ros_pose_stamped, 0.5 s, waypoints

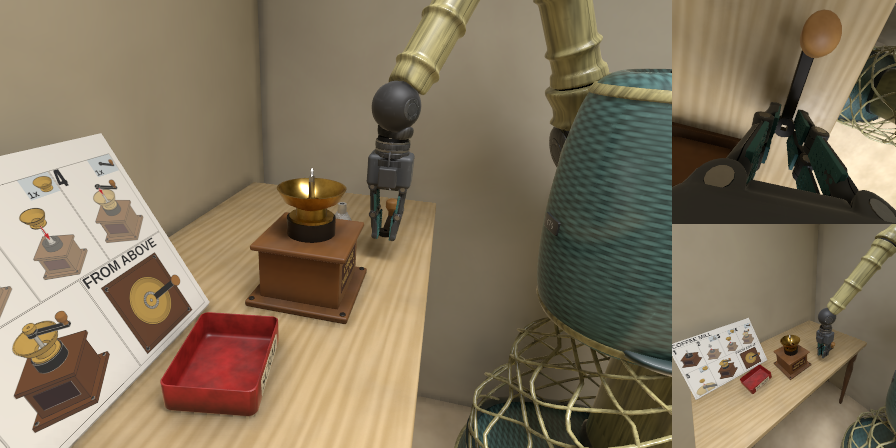R 522 21 68, 0 1 -100, -99 16 0, 20. Camera 559 778 388, 8 -92 -39, -99 -10 3
pose: {position: {x: 0.5222, y: 0.0206, z: 0.0683}, orientation: {x: -0.649, y: 0.761, z: 0.003, w: 0.003}}
gripper: {position: 0.0205}

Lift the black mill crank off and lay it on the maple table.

pose: {position: {x: 0.5203, y: 0.0188, z: 0.0268}, orientation: {x: -0.649, y: 0.761, z: 0.001, w: 0.003}}
gripper: {position: 0.0125}
